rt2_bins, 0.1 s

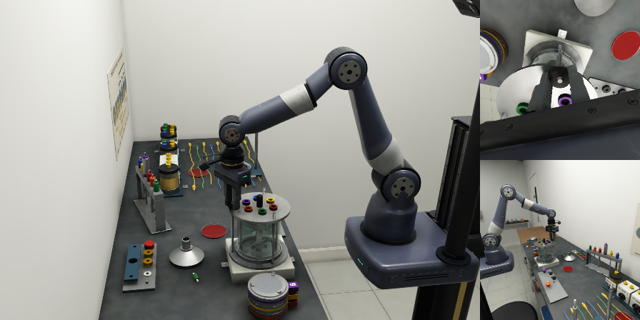R 526 -49 1066, 0 0 -100, 53 -85 0, 25. Base. Camera 673 1135 1713, -13 -91 -39, -99 14 0

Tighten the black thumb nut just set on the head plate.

0 128 128 128 128 127 105 209 128 128 128
